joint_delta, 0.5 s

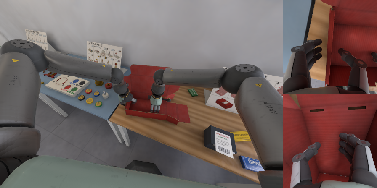R joints 93 12 -111 87 -68 -4 -15, 556 -32 25, 14 0 -99, -99 -2 -14, 50, tips 0 -35 145, 23 33 147, 0 33 147, -23 32 146. L joints 105 35 -123 112 -57 -14 -107, 542 165 57, 30 -3 -95, -2 -100 3, 44, tips 0 32 144, 23 -30 147, 0 -30 146, -23 -30 147. Torso joints 684. Base. Camera 128 10 629, 66 9 -74, 14 -99 0

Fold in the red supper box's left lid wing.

R486497489500520469507501t500501500i500502501m500501501r500507502 L563642538551523585422501t500501500i500500499m500500500r500500500 T498 B500500500
